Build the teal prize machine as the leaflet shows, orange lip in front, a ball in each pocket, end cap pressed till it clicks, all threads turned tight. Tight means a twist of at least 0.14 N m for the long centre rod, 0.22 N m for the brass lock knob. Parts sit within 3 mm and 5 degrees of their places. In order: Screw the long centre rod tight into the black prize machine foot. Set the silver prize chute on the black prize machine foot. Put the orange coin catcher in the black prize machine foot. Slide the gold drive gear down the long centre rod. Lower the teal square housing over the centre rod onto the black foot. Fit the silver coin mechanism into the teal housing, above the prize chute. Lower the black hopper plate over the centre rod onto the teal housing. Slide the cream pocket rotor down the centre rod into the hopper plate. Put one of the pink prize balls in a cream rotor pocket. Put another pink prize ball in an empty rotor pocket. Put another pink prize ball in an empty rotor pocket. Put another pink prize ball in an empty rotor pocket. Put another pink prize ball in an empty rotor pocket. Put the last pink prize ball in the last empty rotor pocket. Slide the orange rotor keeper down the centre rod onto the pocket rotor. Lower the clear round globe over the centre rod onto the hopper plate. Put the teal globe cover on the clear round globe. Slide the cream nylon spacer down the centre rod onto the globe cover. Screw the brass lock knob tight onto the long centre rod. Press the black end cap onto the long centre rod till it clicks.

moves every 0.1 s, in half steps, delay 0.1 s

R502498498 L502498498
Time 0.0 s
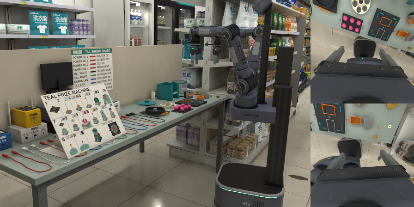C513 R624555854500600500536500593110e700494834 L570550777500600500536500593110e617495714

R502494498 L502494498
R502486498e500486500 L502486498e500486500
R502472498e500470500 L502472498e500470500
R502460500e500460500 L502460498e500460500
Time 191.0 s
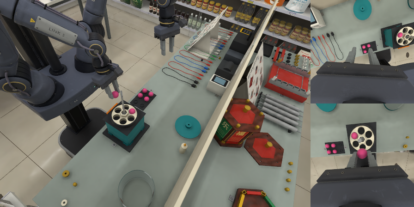C553 R465650369517598489446500416030e396544364 L523625419512598483420500440037e454547472

R496556500
R498550500
R498544500
R496542500
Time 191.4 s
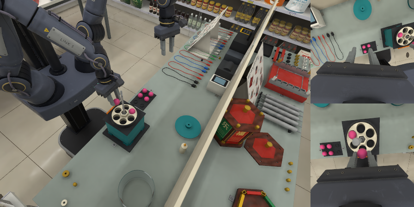C553 R465662369517598489446500416030e404547367 L523625419512598483420500440037e454547472

R496538500
R498534500
R498530500
R498526500
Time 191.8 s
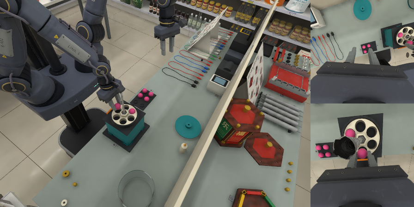C553 R465670369517598489446500416030e410550369 L523625419512598483420500440037e454547472

R498520500
R496510498
R496502498
hold
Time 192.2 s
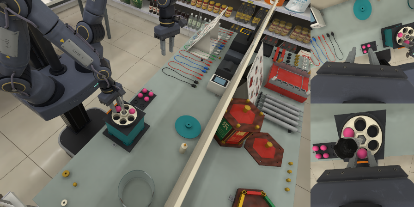C553 R465674369518598489446500416030e412551370 L523625419512598483420500440037e454547472

hold
R498498500500500500510
R498498500500500500507
hold
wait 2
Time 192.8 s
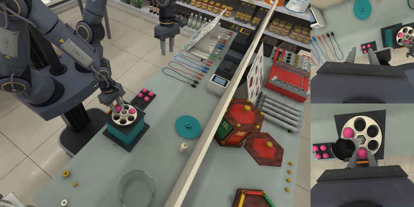C553 R465674369517598489446500416040e412551370 L523625419512598483420500440037e454547472

hold
hold
hold
hold
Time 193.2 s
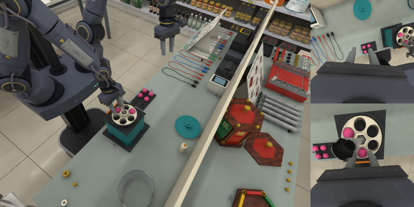C553 R465674369517598489446500416037e412551370 L523625419512598483420500440037e454547472

hold
R494478502 L488520498500506500507
R490454506 L480546498500514500500
R486430508500496500500 L472570499500522500500
R484418504500492500500 L466588499500526498500
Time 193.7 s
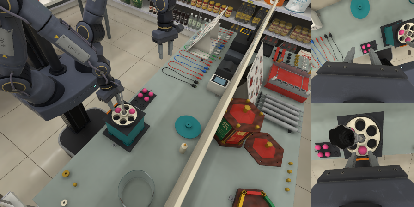C553 R464665370518598489446500416037e404547368 L520634419510598482415500448044e455547472

R480420486500490500500 L460598497500530498500
R477436462500492500500 L460600497500530500500
R473462431500492500500 L462598497500530500500
R472482409500488500500 L462598497500530500500
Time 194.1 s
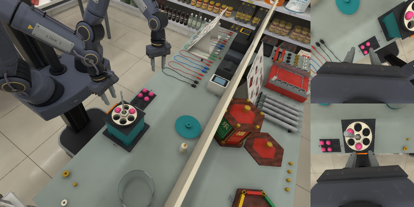C553 R460652363519598491452501412037e390543359 L513656419507598480405500468044e462550470

R468494395500488500500 L462600497500532500500
R468502395500488500500 L462600499500530500500
R468506395498488502500 L464600499500530500500
R470508395498488500500 L466602499500530498500
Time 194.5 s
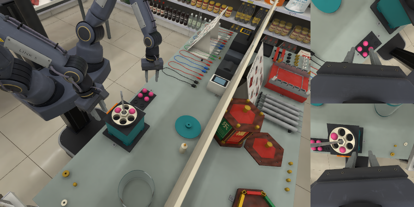C553 R453652340519598492461500408037e382544348 L505678418501598480400500491044e475557466

R472510397500490500500 L472596499498528498500
R472512395500490500500 L476590501500526500500
R472510397498488500500 L488568500500516500500
R472510399498488500500 L496544500
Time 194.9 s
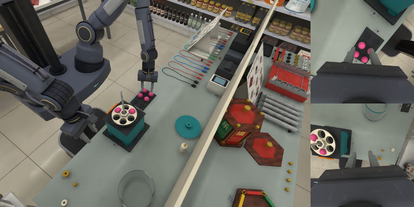C553 R448654317520598494469501405037e380546341 L501697418498598479400500509044e488568460

R470512399498488500500 L498522502
R472512403498488500500
R479508430500492500500
R487504452500494500500
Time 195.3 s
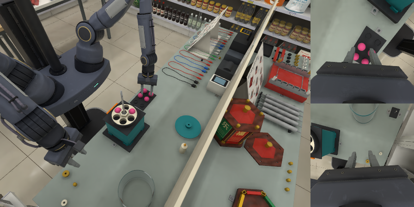C553 R443657298520598496476501403037e380549333 L500700418498598479400500509044e490570458

R492502478 L498500502500502500500
hold
hold
L500498500
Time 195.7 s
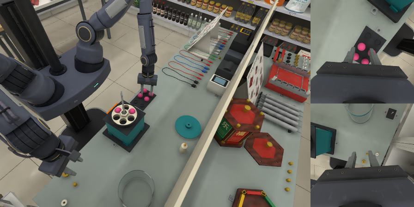C553 R442657295520598496478500402037e380550332 L500700418498598479400500510044e490571458

hold
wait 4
R500498502 L500498502
hold
L500500502
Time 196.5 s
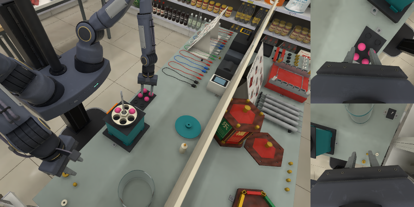C553 R442657295520598496478500403037e381550332 L501700418498598479400500510044e490571459

R498500502
hold
L498502502
R498498502 L498516502
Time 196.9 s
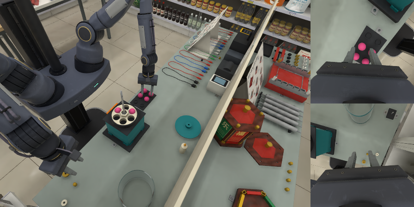C553 R442657295520598496478500402037e381550332 L501700418498598479400500510044e490571459

L500532502500498500500
L500544502
L498548502
L498540502
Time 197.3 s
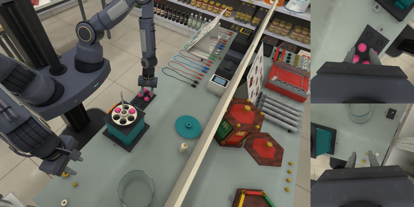C553 R442657295520598496478500403037e381550332 L501708418498598479400500509044e495578455

L498526500
L498512500
L498504502
hold
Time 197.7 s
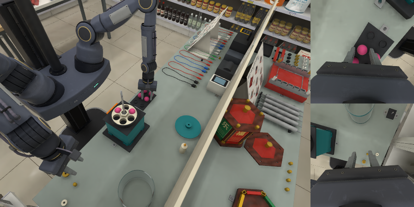C553 R442657295520598496478500402037e380550332 L501713418498598479400500509044e497581453

L498498502500500500460
L498498500500500500460
L498500500500500500460
hold
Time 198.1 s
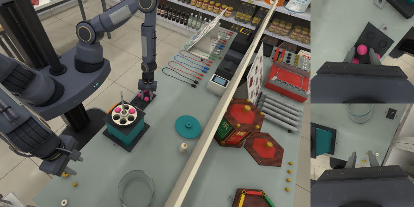C553 R442657295520598496478500402037e380550332 L501713418498598479400500509040e497581453

L500498502500500498467
hold
L498498500
hold
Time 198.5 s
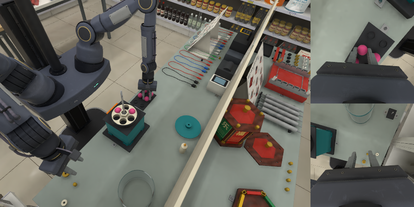C553 R442657295520598496478500402037e381550332 L501713418499598479400501509030e497581452

hold
hold
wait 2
L498476502
L498450502
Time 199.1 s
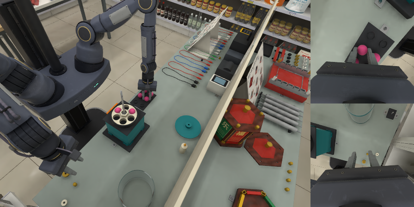C553 R442657295520598496478500402037e381550332 L501711418499598479400500509030e496579453

L498426500
L496412496
L488402480500498502500
L477406464
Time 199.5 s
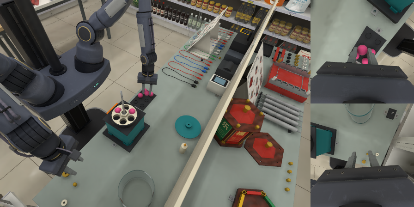C553 R442657295520598496478500402037e381550332 L500693417499598479400500508030e485566460

L465418445
L457428431500498500500
L454438425
L452442421
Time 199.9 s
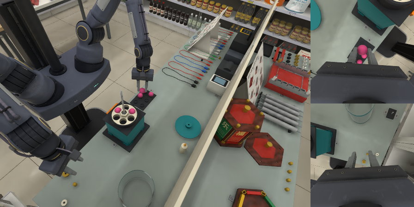C553 R442657295520598496478500403037e381550332 L492677403499598480400500507030e474556456

L452444419
L452448419498498502500
L448450419
L450458421500498500500
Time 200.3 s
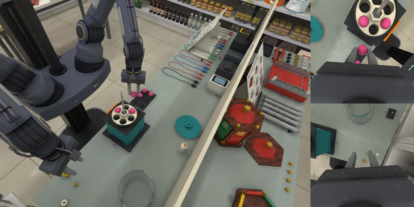C553 R442657295520598496478500403037e381550332 L481666385498598479400500506030e467552449

L459476435
L471496453
L484520478
L494536494
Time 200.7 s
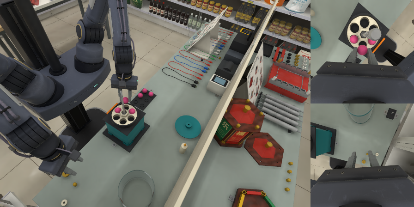C553 R442657295520598496478500402037e381550332 L475665374499598480400500505030e466552441

L498538502
L498532502
L498528502
L500524502
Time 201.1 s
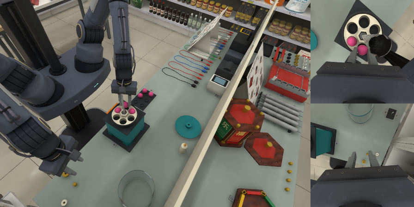C553 R442657295520598496478500402037e381550332 L475672374499598480400500505030e468555436

L500512502
hold
hold
hold
L500498502500498500510
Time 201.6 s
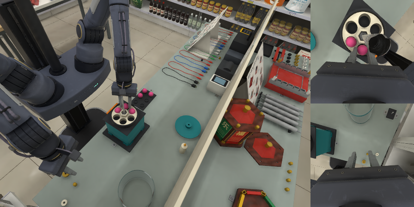C553 R442657295520598496478500403037e381550332 L475674374499598479400500505030e469555434

L500498502500498500507
hold
hold
hold
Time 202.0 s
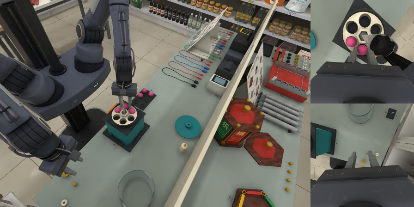C553 R442657295520598496478500403037e381550332 L475674374499598480400500504037e469555434

hold
hold
hold
L498482506
L500464510
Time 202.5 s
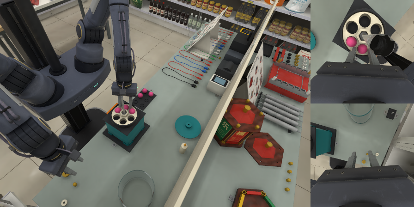C553 R442657295520598496478500403037e381550332 L475674374499598480400500504037e468555436

L500450512
L506446510
L524452505
L544464497498502500500
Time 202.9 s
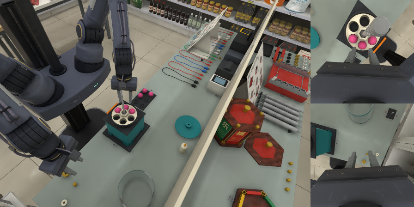C553 R442657295520598496478500402037e381550332 L476663376499598479400500504037e466551444

L560472491
L566480489
L552488491
L536492495
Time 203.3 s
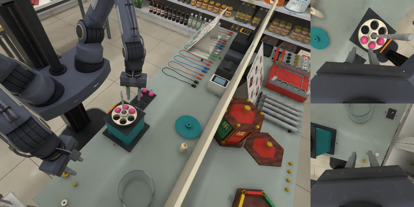C553 R442657295520598496478500403037e381550332 L489658374499598479400500505037e470553445

L516494498
hold
hold
B501501500
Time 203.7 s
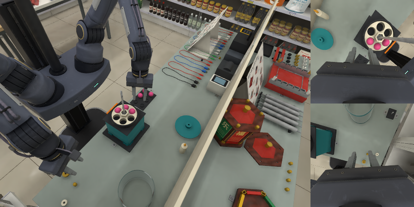C553 R442657295520598496478500402037e380550332 L492657373499598479400500505037e471554445

B505508500
B511520500
B519533500
B525543500
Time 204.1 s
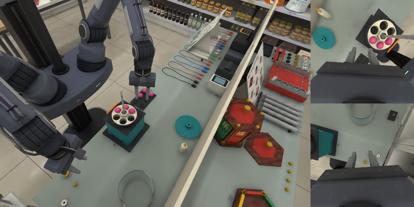C553 R449657299520598496478501403037e389550336 L500657377499598479400500505037e479554449

B527548500
B526546500
B523540500
B516528500
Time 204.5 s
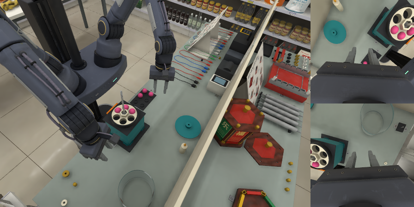C553 R471657310520598496478500402037e408550346 L521657388499598478400500505037e498554460

L494498498 B508514500
hold
hold
hold
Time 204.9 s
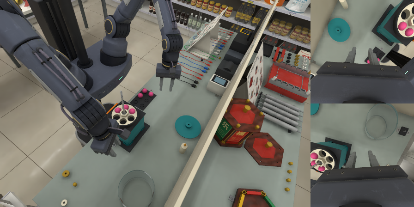C553 R473657311520598496478500403037e412550348 L523657389499598479400500505037e502554461

hold
hold
hold
hold
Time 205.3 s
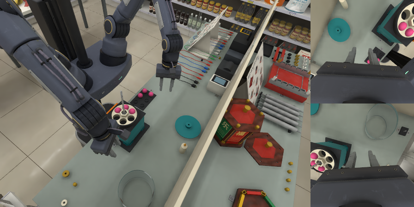C553 R474657311520598496478500402037e412550348 L524657389499598479400500505037e502554461

R516504518500488500507 L506486512500492500500
R535510535500474500500 L513470524500482500500
R557514553500462500500 L523454536500472500500
R569518565500454500500 L527444545500466500500
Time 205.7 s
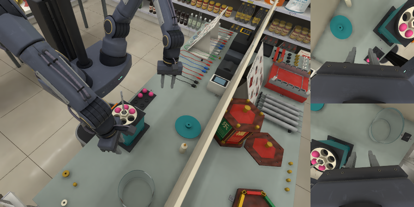C553 R481660318520598500495501400043e416551347 L527652394501598479400500493037e499551466

R575520572500448500500 L529438549500464500500
R576522576500446498500 L529438549500462500500
R576522578500444498500 L531436551500460500500
R572522578500446500500 L531436551502462500500
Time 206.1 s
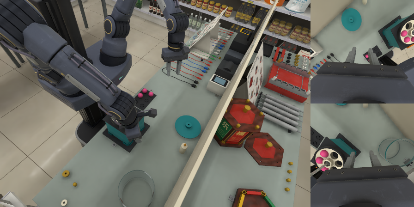C553 R497665334519598508535501406044e428556345 L533638404507598480406500465037e491547476

R568522579500448500500 L529438547502464500500
R566524585500446498500 L529442547502464500500
R558524589500446498500 L521456536500472500500
R548526593500446498500 L513468524500482500500
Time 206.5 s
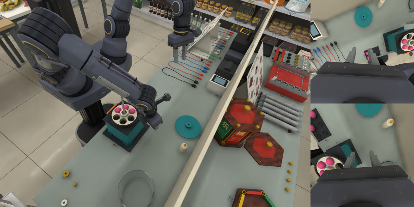C553 R512670352514598515569501427044e442563345 L539626413512598483418500443037e485545482

R530526597500448498500 L504484512500492500500
R514526600500446500500 L500494504
R498526606500444500500
R484526604500446498500
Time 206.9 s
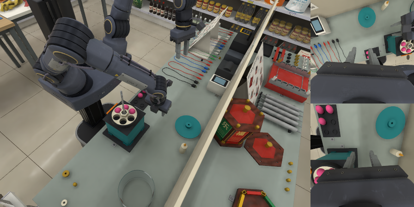C553 R516676373507598519592501461044e452568349 L540625415512598483420500440037e484545482

R470524601500448498500
R460524601500446500500
R452522595500446500500
R448524593502446500500
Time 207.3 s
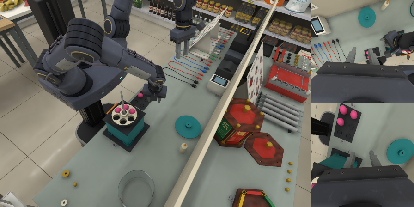C553 R508682395500598520600500500044e458570355 L540625415512598483420500440037e484545482

R446524591502446500500
R446524591500446500500
R446528591500448500500
R450532583500450500500
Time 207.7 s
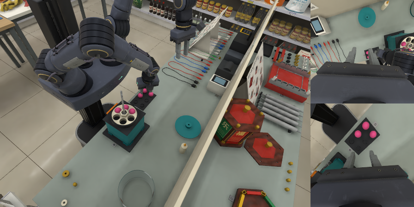C553 R497687414492598519592500540044e465573364 L540625415512598483420500440037e484545482

R461540563500454500500
R473548541500462500500
R486548520502478500500
R494540504502492500500
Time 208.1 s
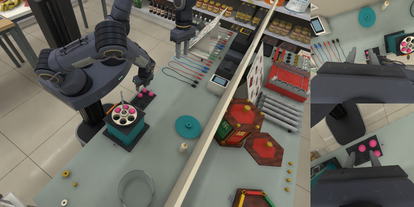C553 R491697424486598516578501563044e472581371 L541625415512598483420500440037e485545482

R498522498500498500500
hold
R498500500
hold
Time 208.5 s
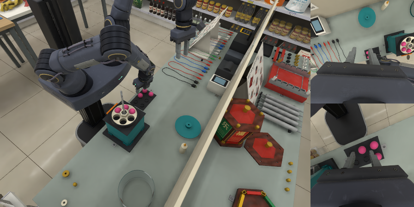C553 R491700424486598516577501564044e473583372 L540625415512598483420500440037e484545482

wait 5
R496498498 L496498498
hold
hold
hold
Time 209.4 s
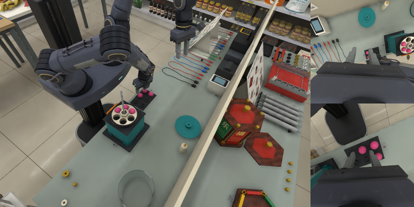C553 R491700424486598516577501564044e473583371 L540625415512598483420500440037e485545482

R498516500500500498500
R496536500
R496548500500500498500e518526518
R496548500e518528518
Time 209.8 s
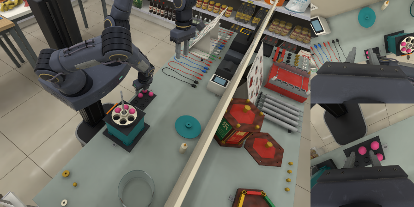C553 R490705424487598516577500564044e476586374 L540625415512598483420500440037e485545482

R498538500e514524510
R498526500e510520506
R498512498e504508500
Re502504502
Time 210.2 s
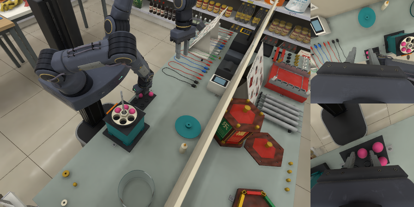C553 R490713424487598516577500564044e478591376 L540625415512598483420500440037e484545482

hold
R498500500500500500460
R498500500500500500460
R498498500500500500460
